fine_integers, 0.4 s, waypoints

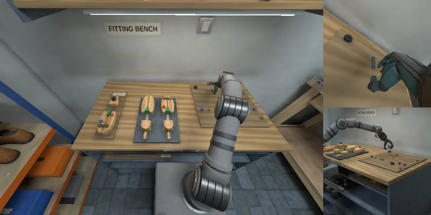R 639 -224 77, 0 0 -100, 91 -42 0, 17, tips 14 19 91, 14 60 91, 5 36 62. Base. Head 0 49. Camera 18 162 622, 65 0 -76, 0 -100 0
63862,-22404,7666,-26423,-16984,38,1688,1364,1877,9051,1385,6010,9142,511,3639,6223,0,0,0,13,8621

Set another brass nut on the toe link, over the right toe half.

63810,-22863,7572,-26405,-16964,21,1727,1412,1867,9051,1361,6004,9135,513,3651,6185,-367,-5378,0,6,8619
